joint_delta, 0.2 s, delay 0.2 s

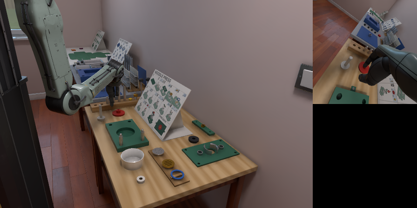R joints -64 0 104 23 -75 -38, 203 456 887, 0 -1 -100, -20 98 -1, 16, tips 20 32 149, 20 81 150, 8 53 89, -13 48 80. Torso joints 765. Base. Camera 391 -726 1397, 6 91 -40, 100 -5 3

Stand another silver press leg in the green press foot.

R403598387417566648499t500500500i500500500m500499500r500500500
